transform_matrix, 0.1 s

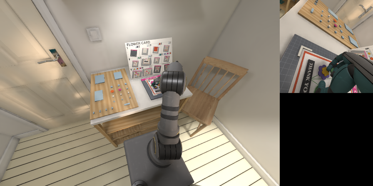R 471 -166 24, -4 -8 -100, 48 87 -9, 17, tips 14 19 91, 14 60 92, 6 36 63. Base. Head -18 50. Camera 13 134 578, 61 -20 -77, -31 -95 0
matrix: -0.874 0.485 -0.041 0.471 0.487 0.870 -0.076 -0.166 -0.002 -0.087 -0.996 0.024; gripper: 0.017; thumb: 0.014 0.019 0.091; index: 0.014 0.060 0.092; middle: 0.006 0.036 0.063
base: 0.000 0.000 0.000
head: -0.313 0.873

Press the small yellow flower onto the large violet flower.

matrix: -0.873 0.485 -0.039 0.480 0.487 0.870 -0.073 -0.128 -0.001 -0.082 -0.997 0.047; gripper: 0.020; thumb: 0.013 0.017 0.091; index: 0.013 0.062 0.092
head: -0.311 0.873
